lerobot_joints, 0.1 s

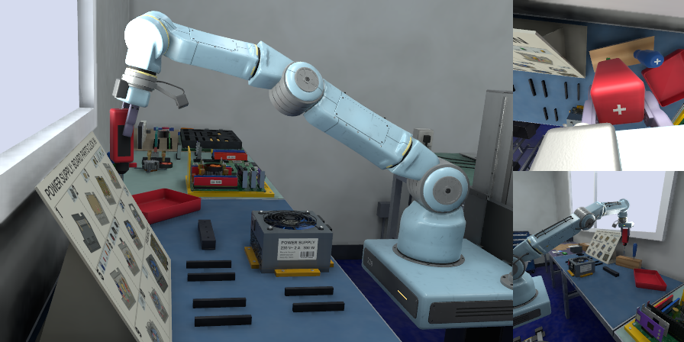R joints 7 55 35 28 -59 105 -42, 768 22 260, 23 8 -97, 31 -95 0, 41. Torso joints 458. Base. Camera 693 1067 411, -18 -96 -21, -98 17 6
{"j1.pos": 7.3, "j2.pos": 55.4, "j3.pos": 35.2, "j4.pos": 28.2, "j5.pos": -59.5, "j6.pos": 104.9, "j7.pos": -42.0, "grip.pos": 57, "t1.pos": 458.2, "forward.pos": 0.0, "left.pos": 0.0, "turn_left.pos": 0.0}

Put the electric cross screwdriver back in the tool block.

{"j1.pos": 8.0, "j2.pos": 55.0, "j3.pos": 35.7, "j4.pos": 30.3, "j5.pos": -58.9, "j6.pos": 103.0, "j7.pos": -40.5, "grip.pos": 44, "t1.pos": 458.3, "forward.pos": 0.0, "left.pos": 0.2, "turn_left.pos": 0.0}
